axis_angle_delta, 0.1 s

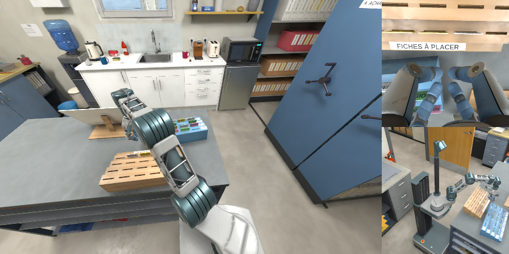R 543 409 143, 4 2 -100, 66 75 4, 21, tips 0 -20 157, 20 0 158, 0 20 158, -20 0 157. Base. Camera 22 156 703, 71 -6 -70, -9 -100 0

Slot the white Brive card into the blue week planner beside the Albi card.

position: -4.5 2.6 -0.5; rotation: -0.34 0.85 -0.41 2.5; gripper: 2.1; thumb: 0.0 -0.1 0.0; index: 0.0 0.0 0.0; middle: 0.0 0.1 -0.1; ring: 0.0 0.0 0.0
base: 0.0 0.0 0.0
